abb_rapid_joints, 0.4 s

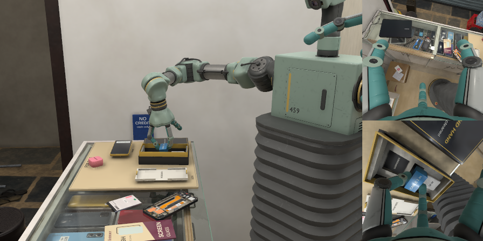R joints 45 84 -49 117 -128 119 28, 307 -450 70, -19 4 -98, -79 59 17, 89, tips 0 -35 148, 98 56 127, -9 5 148. L joints 112 65 -57 110 -117 109 -65, 475 297 471, 68 -34 -65, -4 -90 43, 142, tips 0 82 147, 71 -41 147, -71 -41 147. Torso joints 417. Base. Camera 1065 596 552, -59 -75 -29, -78 62 0
T_ROB_R: MoveAbsJ [45.0,84.4,-49.1,117.2,-128.0,118.6,27.8], vmax, fine, tool0;
T_ROB_R: g_MoveTo 89.3;
T_ROB_R: Set_thumb [0.0,-35.1,148.4];
T_ROB_R: Set_index [97.5,56.2,126.7];
T_ROB_R: Set_middle [-8.8,5.3,147.6];
T_ROB_L: MoveAbsJ [111.7,64.8,-57.1,110.2,-116.5,108.6,-64.9], vmax, fine, tool0;
T_ROB_L: g_MoveTo 142.1;
T_ROB_L: Set_thumb [0.0,82.0,146.6];
T_ROB_L: Set_index [71.1,-41.1,146.5];
T_ROB_L: Set_middle [-71.1,-41.0,146.5];
Set_torso [416.9];
Set_base [0.0,0.0,0.0];

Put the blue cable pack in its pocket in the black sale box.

T_ROB_R: MoveAbsJ [43.0,84.3,-49.7,116.7,-127.1,114.7,29.3], vmax, fine, tool0;
T_ROB_R: g_MoveTo 86.2;
T_ROB_R: Set_thumb [0.0,-32.7,147.8];
T_ROB_R: Set_index [97.4,56.8,126.7];
T_ROB_R: Set_middle [-7.3,2.0,146.4];
Set_base [0.1,0.0,0.0];
